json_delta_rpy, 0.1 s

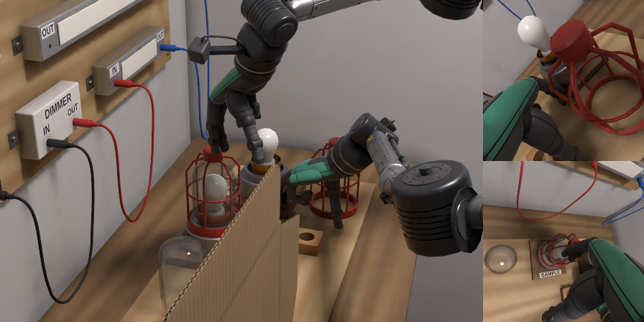R 574 -35 249, -18 13 -98, 77 -60 -22, 90, tips 14 -6 124, 24 99 126, 7 99 125, -10 40 66, -22 39 60. L 509 -248 36, 8 -2 -100, -96 27 -8, 96, tips 15 12 123, 23 -106 124, 6 -107 126, -10 -41 67, -21 -39 60. Base. Camera 247 929 736, 28 -85 -45, -95 -31 -1

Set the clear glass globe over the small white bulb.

{"right": {"position": {"x": 15.4, "y": 18.7, "z": -9.8}, "rotation": {"roll": -0.8, "pitch": -2.0, "yaw": 12.0}}}
